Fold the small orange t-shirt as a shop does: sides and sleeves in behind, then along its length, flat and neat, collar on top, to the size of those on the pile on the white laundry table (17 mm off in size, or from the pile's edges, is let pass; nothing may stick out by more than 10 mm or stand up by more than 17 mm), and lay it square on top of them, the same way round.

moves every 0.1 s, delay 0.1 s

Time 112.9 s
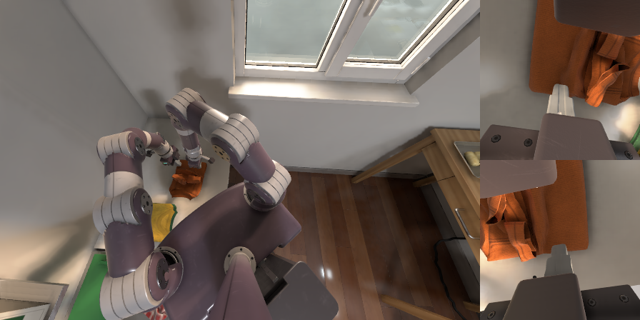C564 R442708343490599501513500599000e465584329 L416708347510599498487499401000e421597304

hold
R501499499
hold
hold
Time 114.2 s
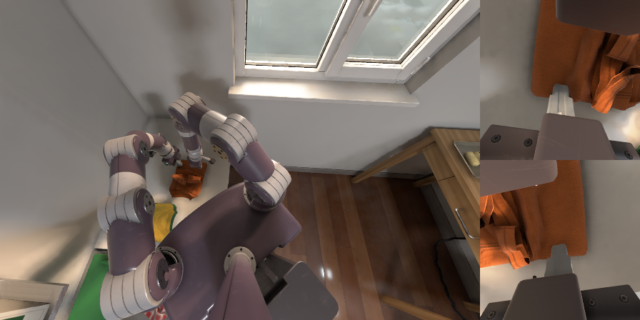C564 R442711344490599501513500599000e465588330 L415711348510599499487500401000e421601305

R500510495 L500511495
R499508493 L500509493
R500506490 L500506490
R500503489 L499503488
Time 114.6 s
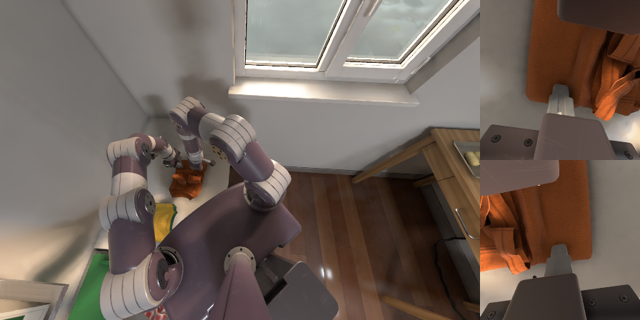C564 R441715343490599501513500599000e464592329 L415715347510599499487500401000e421604305

R499502487 L499502486
R499501486 L499501486
R499501486 L499500486
R498500486 L499500486
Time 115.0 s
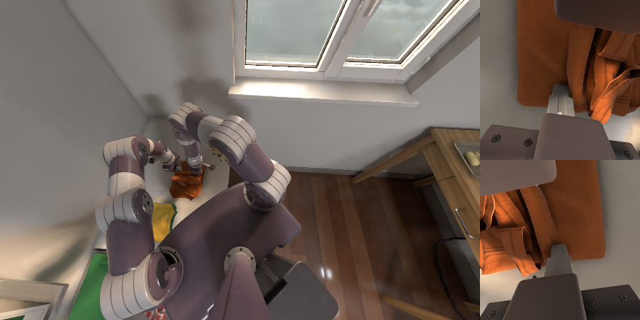C564 R441717338490599501513500599000e463593325 L414717341510599499487500401000e420602304

R499500486 L499501486
R500501486 L499500486
R499500486 L500500485
R498499486 L499499485
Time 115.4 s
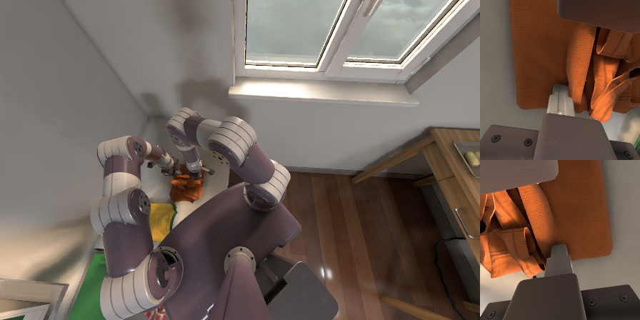C564 R440717332490599502513500599000e463593321 L414718335510599499487500401000e418600303

R499499486 L499499485
R499499486 L499499486
R499499486 L499498487
R500499486 L499498486
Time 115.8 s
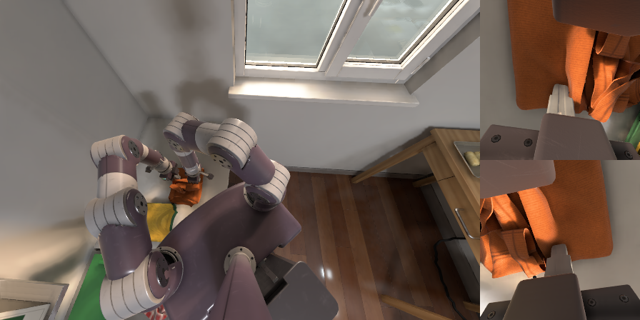C564 R439717326489599502513500599000e462593316 L413717329510599499487500401000e417597302

R499498487 L499498487
R499498489 L500499488
R500498493 L500499492
hold
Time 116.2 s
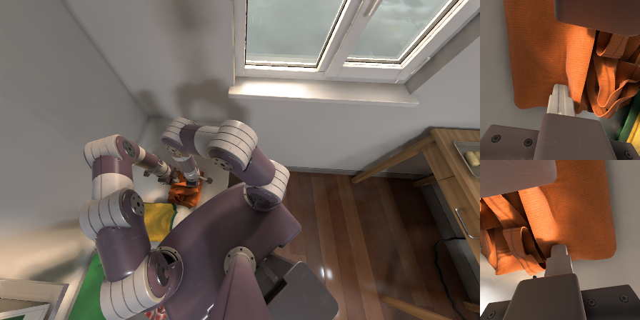C564 R439717321489599501513500599000e461593312 L412717325510599499487500401000e415595301

hold
L501499500
hold
hold
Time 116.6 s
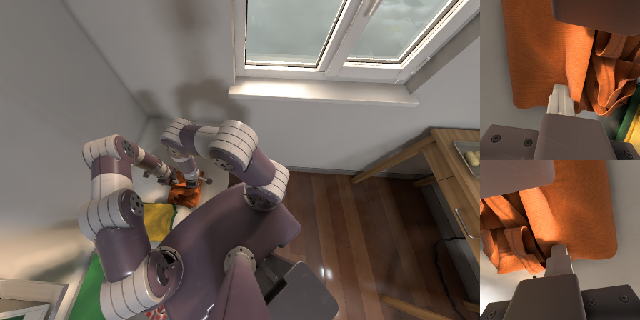C564 R439717320489599501513500599000e461592312 L412717323510599499487500401000e415595301

hold
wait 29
R500501499499500500500 L501500499499500500500
R500502499497500500500 L501501500497500500500
R501503500495500500500 L501502500495500500500
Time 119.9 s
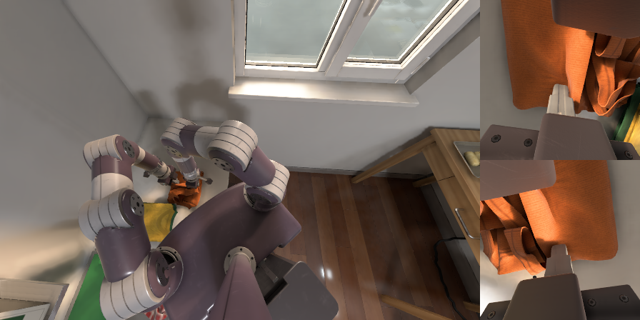C564 R438717320490599500513501599000e461593312 L412717323510599497487499401000e415595301

R501503500494500501500 L500503499494500501500
R501503499494500501500 L500503499494500501500
R501503499494500501500 L501503499494500501500
R500503499495500501500 L501503499495500501500
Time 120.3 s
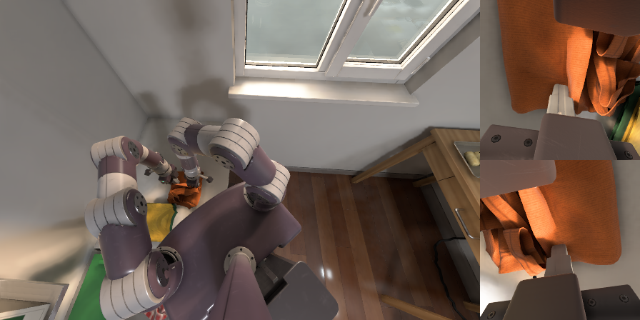C564 R438719320489599491513510599000e464595314 L412719323509599489487490401000e416598302

R500502499496500501500 L500502500496500501500
hold
R501500499499500500500
hold
